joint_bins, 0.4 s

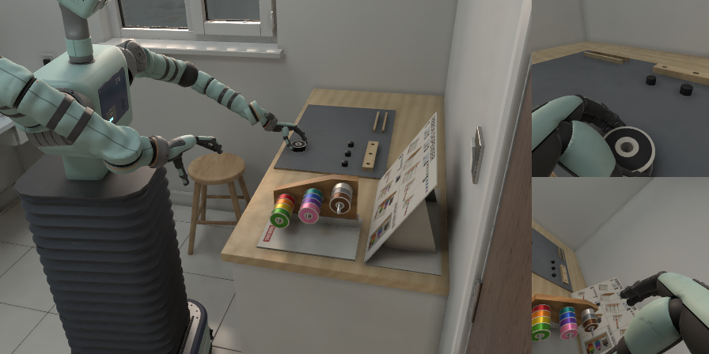R joints 8 137 -29 127 -113 -39 -121, 397 -302 340, 35 36 -87, 61 61 50, 81, tips 13 -10 103, 18 89 104, 3 90 105. L joints 27 63 -47 80 18 -26 133, 568 417 27, 51 -47 -72, -68 -74 0, 52, tips 13 -8 104, 17 -72 105, 4 -72 105. Torso joints 292. Base. Camera 673 -1252 875, -12 85 -51, 99 11 -5

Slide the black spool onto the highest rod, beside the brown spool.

128 128 128 128 128 128 128 255 128 128 128 128 128 128 128 128 128 128 129 128 130 129 127 128 112 129 119 127 128 133 128 128 129 128 128 128 128 128
